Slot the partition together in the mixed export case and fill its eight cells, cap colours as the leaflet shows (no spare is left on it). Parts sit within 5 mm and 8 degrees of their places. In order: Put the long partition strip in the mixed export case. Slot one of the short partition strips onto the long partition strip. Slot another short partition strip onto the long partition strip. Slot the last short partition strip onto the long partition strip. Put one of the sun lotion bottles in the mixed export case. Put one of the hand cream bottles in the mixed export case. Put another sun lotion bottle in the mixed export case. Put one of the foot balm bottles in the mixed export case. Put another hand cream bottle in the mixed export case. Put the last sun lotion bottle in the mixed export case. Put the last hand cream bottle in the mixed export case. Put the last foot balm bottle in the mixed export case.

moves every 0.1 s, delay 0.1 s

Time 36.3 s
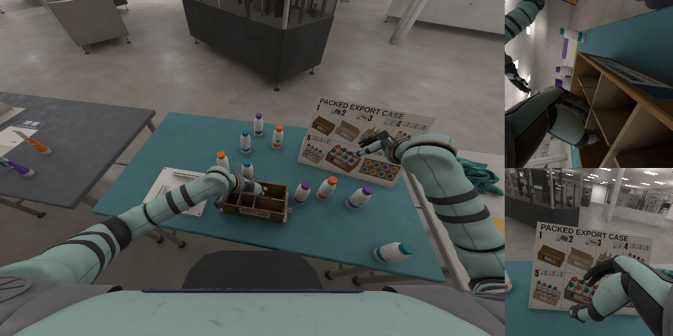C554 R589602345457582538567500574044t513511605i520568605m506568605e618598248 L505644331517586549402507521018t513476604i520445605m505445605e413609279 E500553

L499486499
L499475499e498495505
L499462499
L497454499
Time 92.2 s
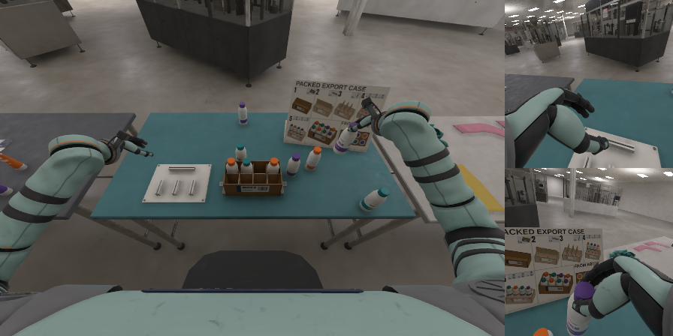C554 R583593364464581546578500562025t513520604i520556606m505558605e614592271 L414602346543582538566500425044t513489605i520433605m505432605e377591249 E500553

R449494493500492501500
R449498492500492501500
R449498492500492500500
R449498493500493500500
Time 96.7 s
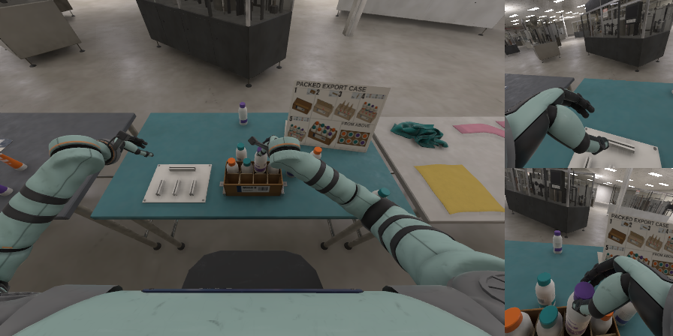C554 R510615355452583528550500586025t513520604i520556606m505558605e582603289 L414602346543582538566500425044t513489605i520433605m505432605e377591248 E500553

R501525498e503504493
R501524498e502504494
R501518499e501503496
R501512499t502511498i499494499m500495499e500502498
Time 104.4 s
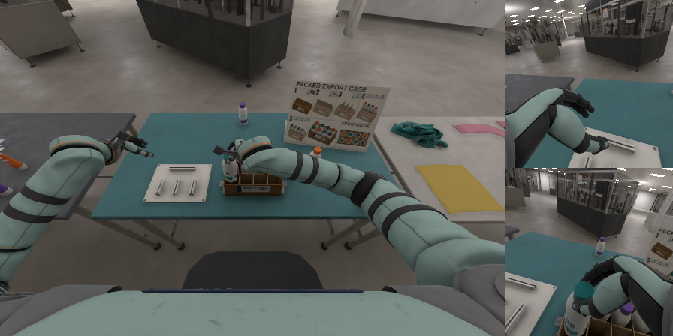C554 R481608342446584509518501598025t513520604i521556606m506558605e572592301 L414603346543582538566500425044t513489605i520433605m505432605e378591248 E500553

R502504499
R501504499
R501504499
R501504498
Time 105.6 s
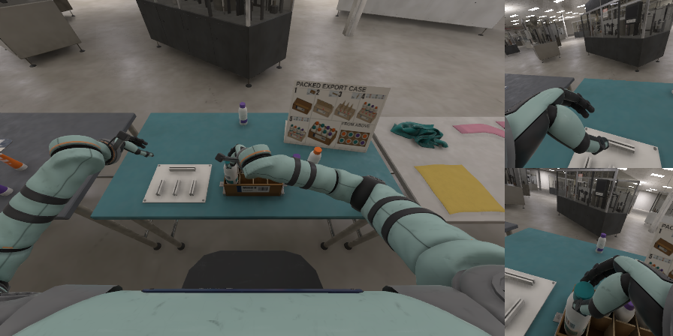C554 R481616342446584509518501598025t513520604i521556606m506558605e573595299 L414603346543582538566500425044t513489605i520433605m505432605e378591248 E500553

R502524499e503506495
R502525498e503506495
R502524498e501507494
R502518498e500506495
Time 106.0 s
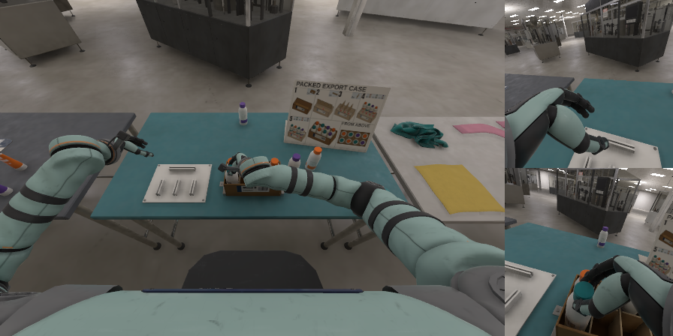C554 R482627342446584509518501598025t513520604i521556606m506558605e574598296 L414602346543582538566500425044t513489605i520433605m505432605e378591248 E500553

R501511498501500500500t502511498i499493498m500495498e500503497
R501506499t501504499i500498499m500498499
Rt500499500i500501500m500501500
Rt500499500i500502500m500502500
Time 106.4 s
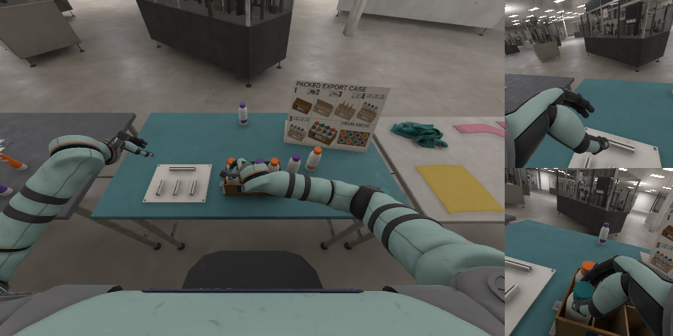C554 R482631342446584510518500598028t513518605i521558606m506559605e574599296 L414603346543582538566500425044t513489605i520433605m505432605e378591249 E500553

Rt500499500i500502500m500502500
R501499499t500498500i500502500m500503500
Rt500494500i500507500m500505500
Ri499507500m500505500
Rt500497500
hold
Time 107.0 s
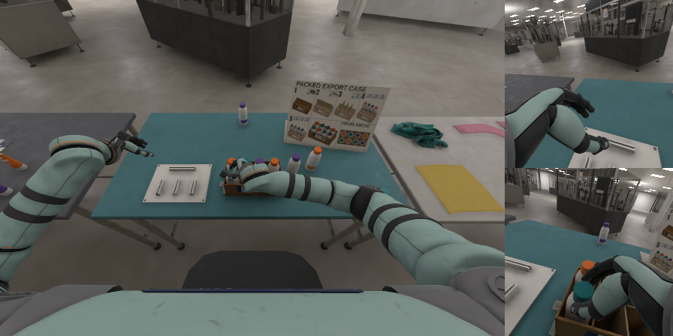C554 R482631342446584510518500598039t513513605i521564606m506564605e574599295 L414603346543582538566500425044t513489605i520433605m505432605e378591248 E500553

Rt500501500
hold
Ri500499500
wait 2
R502489499
R506479500500502500500t500498500i500502500m500502500
R518477503500507501500m500503500
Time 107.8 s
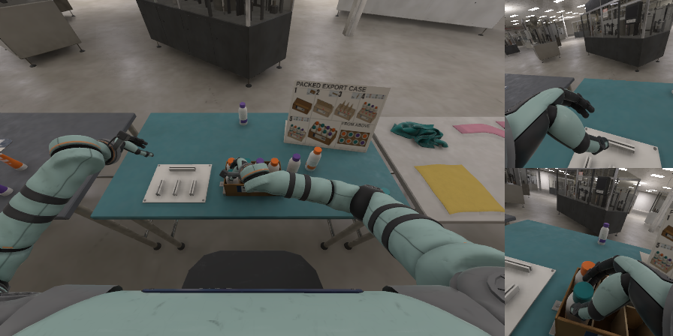C554 R482628342446584510518500598039t513514605i520565606m506565605e574598296 L414603346543582538566500425044t513489605i520433605m505432605e378591248 E500553

R531479506500512501500
R540486507500516501500e518503492
R545492509501518501500t500499500e519504490
R547496510501518500500e518506487
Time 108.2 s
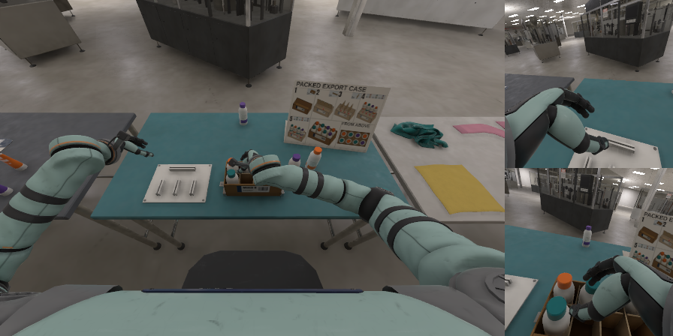C554 R496621345448583520537500593043t513512605i520567606m506568605e582600292 L414602346543582538566500425044t513489605i520433605m505432605e378591249 E500553

R547496510500518500500e517506486
R548496510500518501500e518504487
R550496511501517501500e520501487
R551496511501515500500e522498487
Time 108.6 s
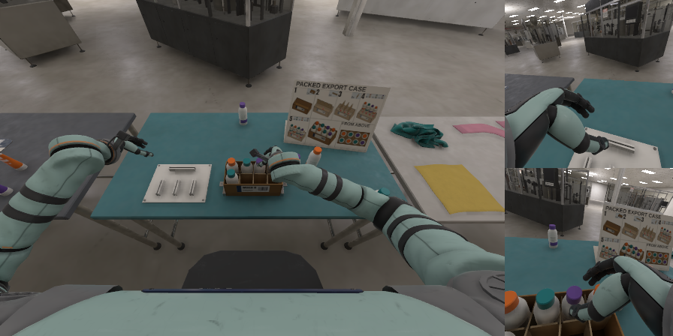C554 R517619350454582534560501580043t513511605i520567606m506568605e591601286 L414602346543582538566500425044t513489605i520433605m505432605e377591249 E500553

R552496511500513500500e524494488
R552496512500510500500e527490489
R552495512501508500500e529487489
R551495512501505500500e530483488
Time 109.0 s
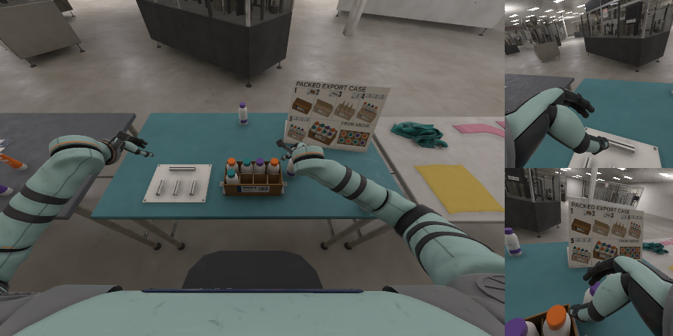C554 R539618356460582542573501569043t513511605i520567606m506568605e603597281 L414603346543582538566500425044t513489605i520433605m505432605e377591249 E500553

R551495511500503499500e531480487
R551494511500502500500e529478487
R551495512500502500500e526479486
R547498511e521481487
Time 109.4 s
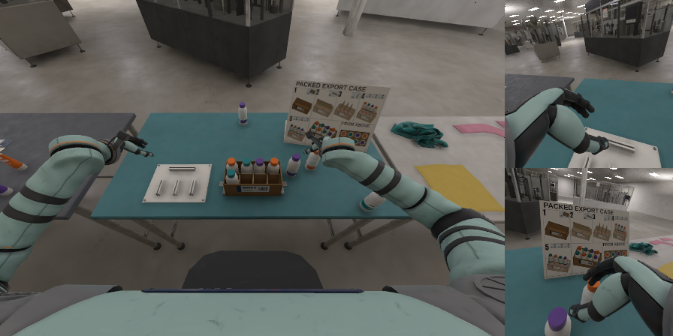C554 R562616361462582543576501565043t513511605i520567606m506568605e615588275 L414602346543582538566500425044t513489605i520433605m505432605e377591248 E500553

R541502509500501500500e516485488
R525507505e508495492
R510510501e501502496
R502507499e499503499
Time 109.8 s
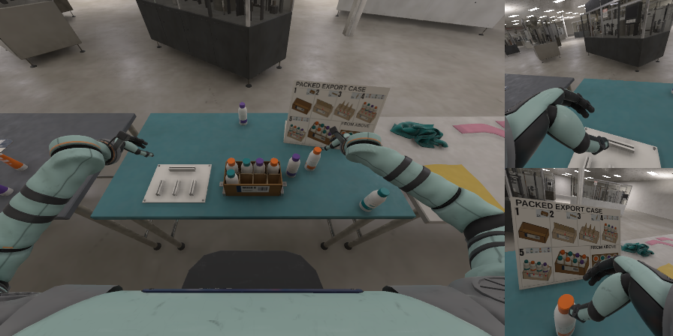C554 R576619365462582544576501564043t513511605i520567606m506568605e619585271 L414602346543582538566500425044t513489605i520433605m505432605e377591249 E500553

hold
hold
R500498499
hold
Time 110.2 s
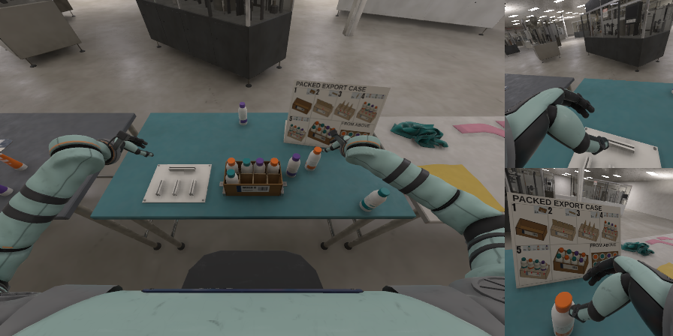C554 R576620365462582544577501564043t513511605i520567606m506568605e620585271 L414602346543582538566500425044t513489605i520433605m505432605e377591249 E500553

hold
hold
R499499500
hold
R500498499
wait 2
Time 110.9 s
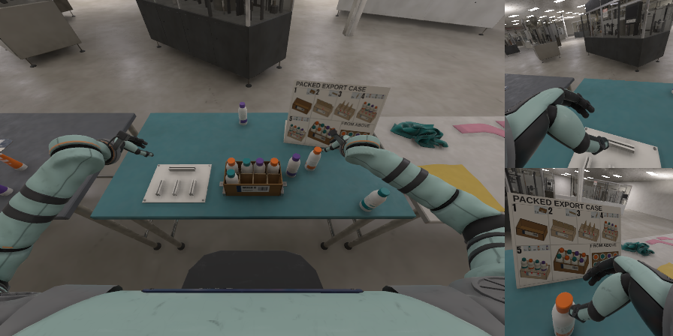C554 R576620365462582544577501564043t513511605i520567606m506568605e619585271 L414602346543582538566500425044t513489605i520433605m505432605e377591249 E500553

R496506502501501500500
R492514506
R490518509
R489519509t500503500i500497500m500497500
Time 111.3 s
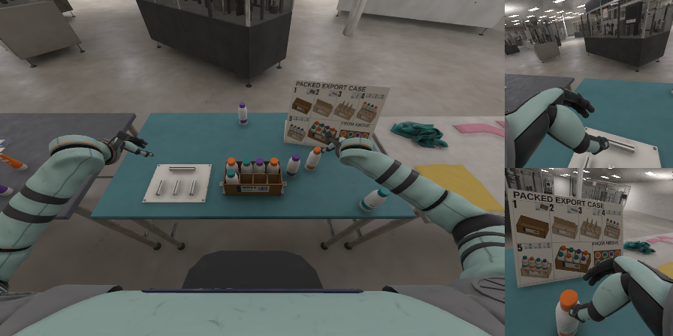C554 R573626368463581545577500564043t513511605i520567606m506568605e616589273 L414602346543582538566500425044t513489605i520433605m505432605e377591249 E500553

R490517507t500505500i500494500m500495500
R493512505t500505500
R497506502t500505500i500493500m500495500
Rt500504500i500493500m500495500
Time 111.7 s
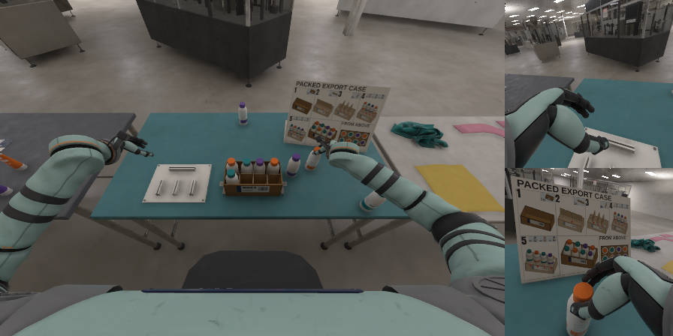C554 R570632371463581545577500564033t513516605i520561606m506563605e611593275 L414602346543582538566500425044t513489605i520433605m505432605e377591248 E500553

Rt500504500i500493500m500495500
Rt500504500i500493499m500495500
Rt499500500i500498499m500495500
Rt500502500i499497499m500499500
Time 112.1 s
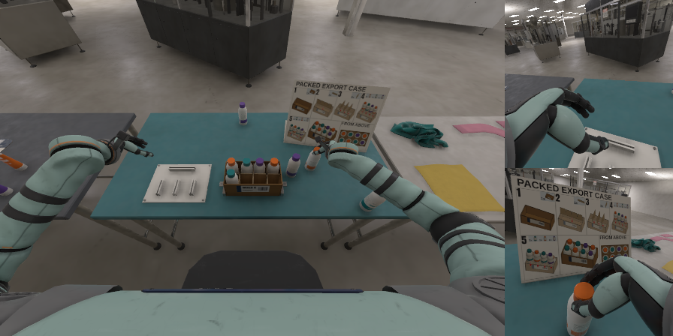C554 R570632371463581545577500564027t513518605i521556606m506558605e611593275 L414602346543582538566500425044t513489605i520433605m505432605e377591249 E500553

Rt500508498i499495499m500498499
Rt501514497i499493498m499497498
R500497499t501516496i499491498m499494498
R500489499
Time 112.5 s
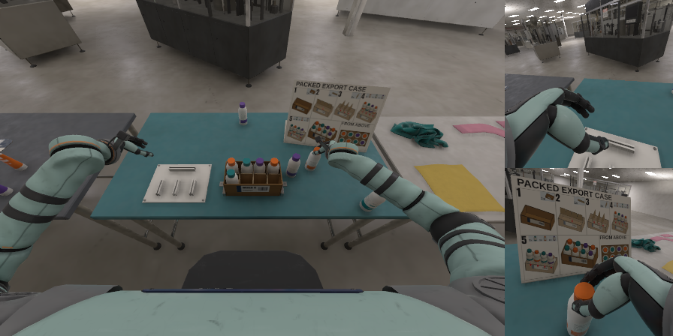C554 R570632371463581545577500564025t513519605i520555606m505558605e611593275 L414602346543582538566500425044t513489605i520433605m505432605e377591248 E500553

R500478499e505490504
R501465499e508484506
R500453499500499499500t502514497e508481508
R498448498e507480509
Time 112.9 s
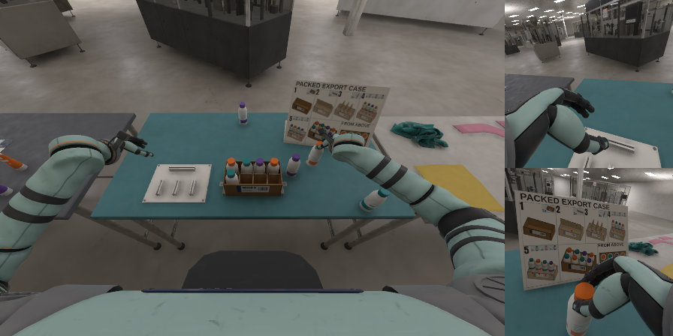C554 R570618371463582545577500564024t512519604i520555606m505558605e614587277 L414602346543582538566500425044t513489605i520433605m505432605e377591248 E500553

R494447497500499500500e505481510
R485450493500497501500e502482512
R475456489500496500500e497486515
R465469485500495500500e490494517
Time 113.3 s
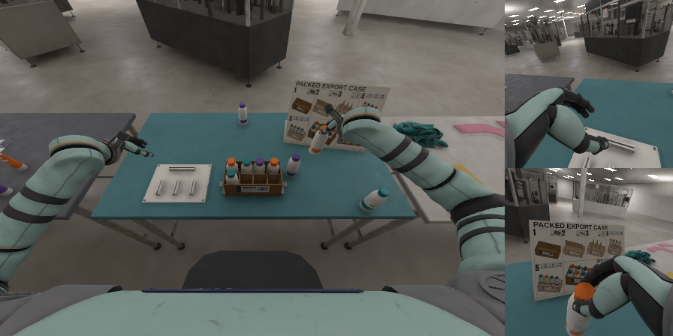C554 R565599369462581544575500566024t512519604i520555606m505558605e616581281 L414602346543582538566500425044t513489605i520433605m505432605e377591248 E500553

R456481482500494500500e485501517
R452490480500493500500e481505517
R452495480500493500500e478508517
R452498480500492500500e476509517
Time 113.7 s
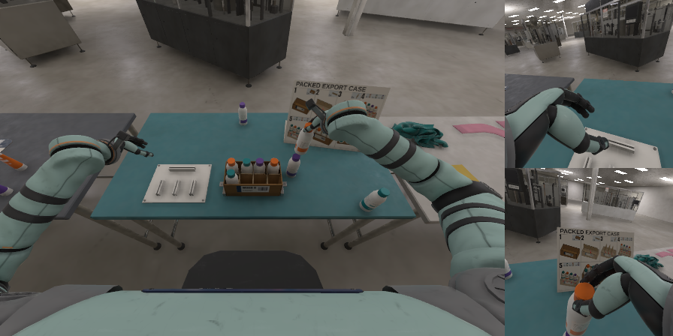C554 R544593360458582540568499573024t512519604i520555606m505558605e607581290 L414603346543582538566500425044t513489605i520433605m505432605e377591248 E500553

R453499479500491500500e475508516
R453499479499490500500e474507515
R453498480499490501500e472506515
R453498480500489501500e472505514
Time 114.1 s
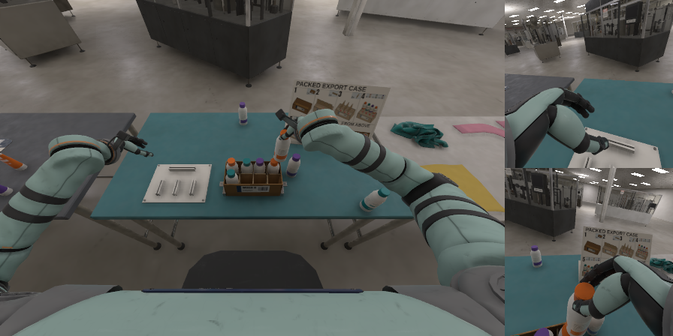C554 R522593352453582533557500582024t512519604i520555606m505558605e596585297 L414602346543582538566500425044t513489605i520433605m505432605e377591248 E500553

R453499480500487500500
R453501480500487500500
R456506481500488500500
R467518485500490501500
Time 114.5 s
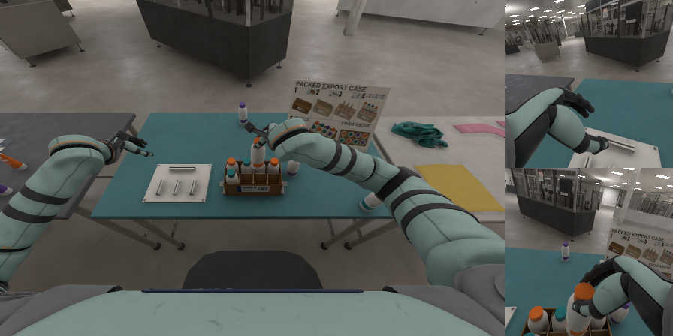C554 R504594344449582525543499590024t512519604i520555606m505558605e586586301 L414602346543582538567500425044t513489605i520433605m505432605e377591248 E500553

R481528490500493501500e495511495
R493526494e501508494
R500518497500499500500
R502508499
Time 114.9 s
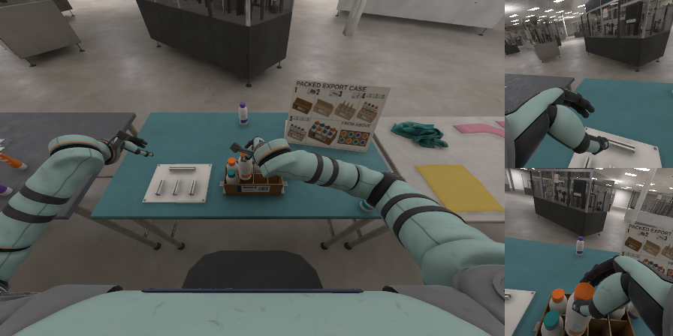C554 R495606341447582521535499594024t512519604i520555606m505557605e582591299 L414602346543582538566500425044t513489605i520433605m505432605e377591248 E500553

Rt503515497m500494498
hold
hold
R501499500499500500500
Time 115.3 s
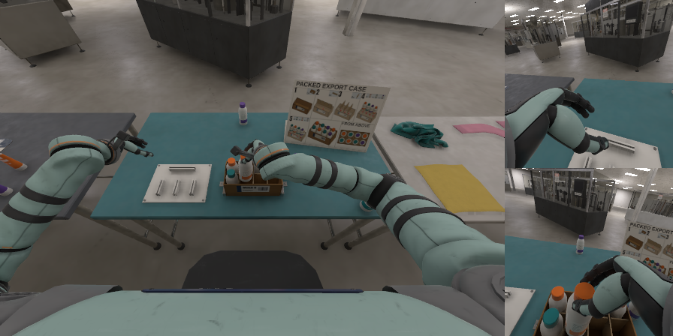C554 R495606341447582520535499594024t513519605i520555606m505557605e582591299 L414602346543582538566500425044t513489605i520433605m505432605e377591248 E500553

R501500501498500499500
R502501502498500499500
R501502501498500500500
R501503500499500500500
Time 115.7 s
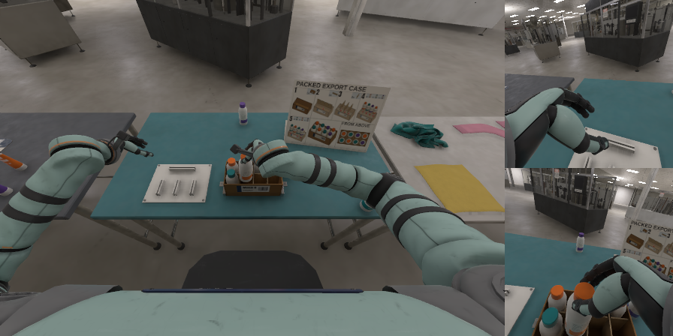C554 R495608342447583518535502594024t513519605i520555606m505557605e581591299 L414602346543582538566500425044t513489605i520433605m505432605e377591248 E500553

R501504499
R501504498
R501504498i498490497
R501504499
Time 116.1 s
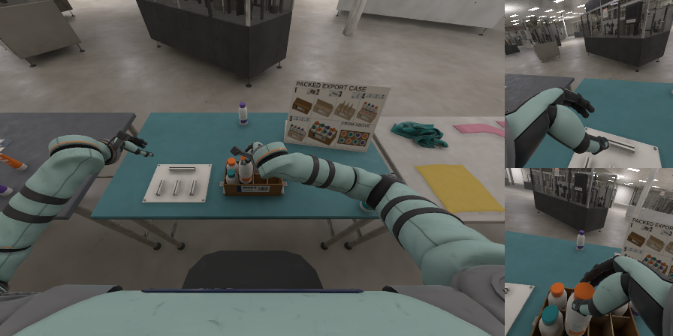C554 R495610342448583518535502594024t513519605i520555606m505557605e581592299 L414602346543582538566500425044t513489605i520433605m505432605e377591248 E500553

R501504499
R501503499
R502501499
hold
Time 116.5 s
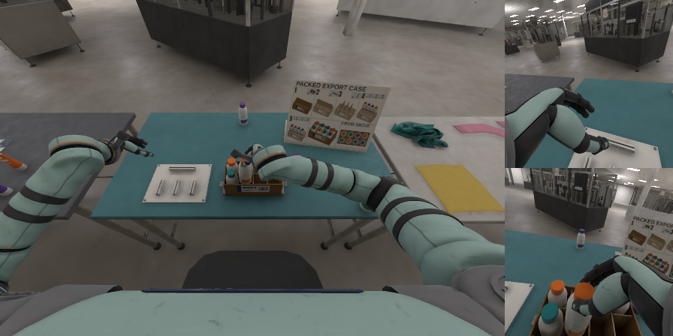C554 R495612342448583518535502594024t513519605i520555606m505557605e581593298 L414602346543582538566500425044t513489605i520433605m505432605e377591248 E500553

hold
hold
hold
hold
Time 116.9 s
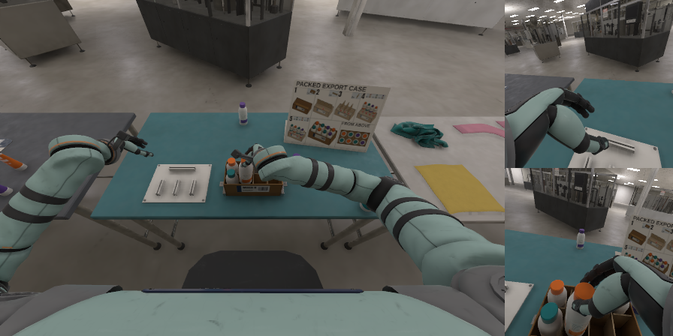C554 R495612342448583518535502594024t513519605i520555606m505557605e582593298 L414602346543582538566500425044t513489605i520433605m505432605e377591248 E500553

hold
hold
R502505498t501514496i499491497
R502512498
R501519498
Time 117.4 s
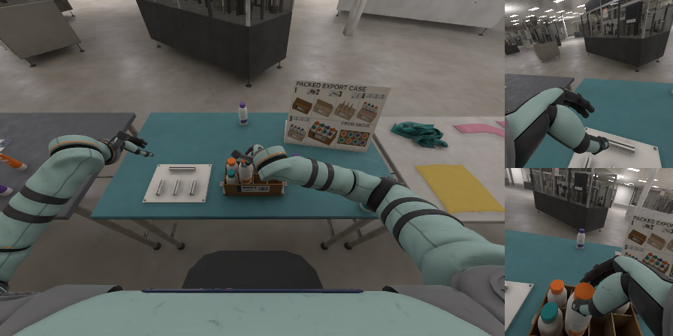C554 R496614342448583518535502594024t513519605i520555606m505557605e582594297 L414602346543582538566500425044t513489605i520433605m505432605e377591248 E500553

R501525498e502506495
R501525498e502505495
R502524499500500499500e501506494
R501518498e500505495
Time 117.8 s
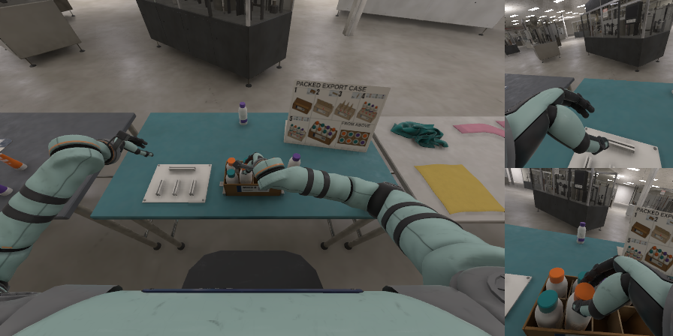C554 R495625342448583518535502594024t512519604i520554605m505557605e583597294 L414602346543582538566500425044t513489605i520433605m505432605e377591248 E500553

R501511498t501511498i499494499m500496499
R501505499t501504500i500498500m500498500
Rt500499500i500501500m500501500
R501499498t500499500m500501500
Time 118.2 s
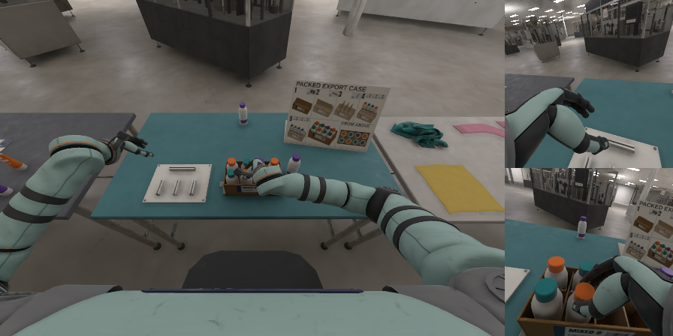C554 R495631342448584518535502594026t512518605i521555606m505558606e582598294 L414603346543582538566500425044t513489605i520433605m505432605e377591248 E500553

Rt500498500i500502500m500502500
Rt500498500i500502500m500503500
Rt500495500i500507500m500506500
Ri499509500
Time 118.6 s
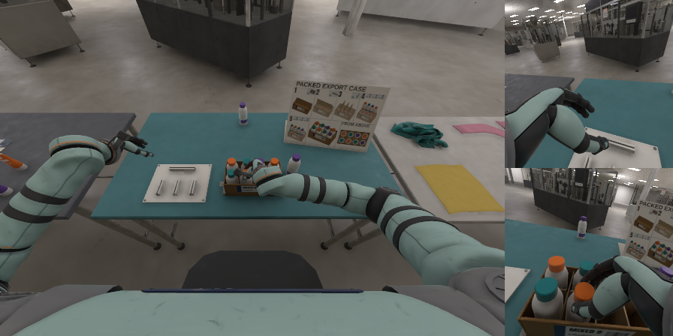C554 R495631341448584518535502594030t512516605i521557606m505560606e582598293 L414603346543582538566500425044t513489605i520433605m505432605e378591249 E500553

Rt500498500
Ri500503500
hold
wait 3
R501489499501501500500
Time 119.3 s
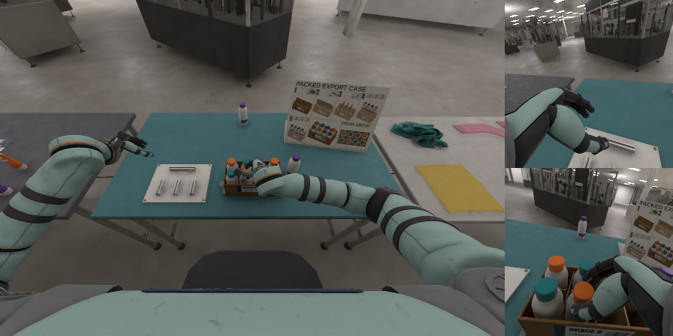C554 R495631341448584518535502594039t512513605i521565606m505565606e582598293 L414603346543582538566500425044t513489605i520433605m505432605e377591249 E500553

R501478499501503500500
R501465499500506501500e492498505
R501455498500508501500e487497508
R504449499501509500500e480505502
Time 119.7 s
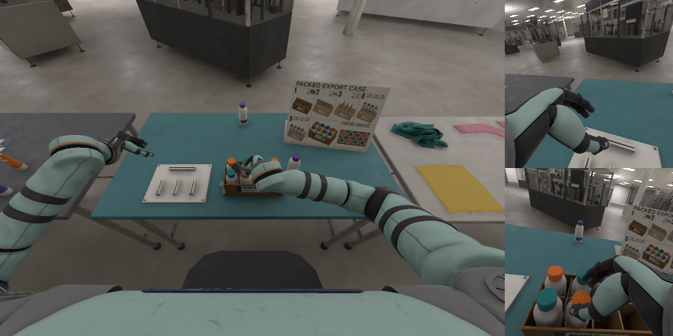C554 R496619341449583521541502591039t512513605i521565606m505565606e579597295 L414602346543582538566500425044t513489605i520433605m505432605e377591249 E500553

R509448500501511500500t500499500i499502500m500502500e470516493
R519453503501512500500t500498500m500503500e468521486
R530461506501513500500e473519485
R541472509501513500500
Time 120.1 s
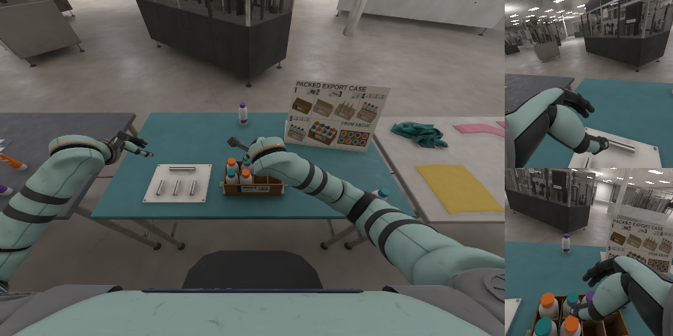C554 R502599343452583529555501584042t512512605i520566606m505567606e568605291 L414603346543582538566500425044t513489605i520433605m505432605e378591248 E500553

R548483511501512500500
R551492512501512500500e510509488
R552497512501511500500
R552499512501510499500
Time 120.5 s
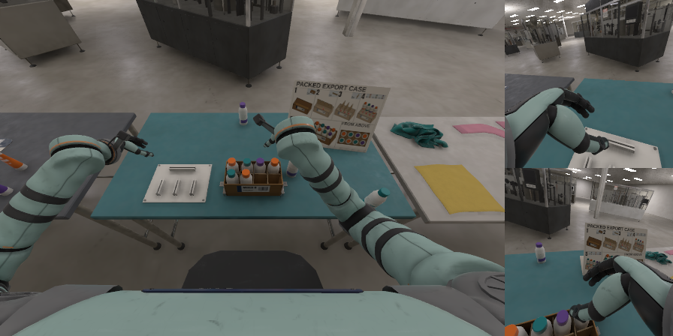C554 R522593348457582538568502573043t512511605i520567606m505568606e572608286 L414602346543582538566500425044t513489605i520433605m505432605e378591249 E500553

R552500512501510499500e529498493
R552499510501510500500e531496493
R552499508501510500500e531496491
R552499502501509500500e530497487
